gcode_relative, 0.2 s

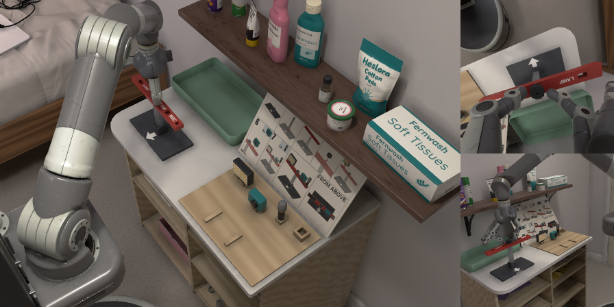R 521 446 188, 0 0 -100, 36 93 0, 37, tips 0 -32 176, 30 124 157, 0 29 178, -30 125 157. Camera 8 -733 1371, 36 54 -76, 83 -56 0

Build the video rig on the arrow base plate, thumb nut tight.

G91 G1 X0.2 Y-0.5 Z-1.5 A-0.4 B0.2 C5.7 S37.6
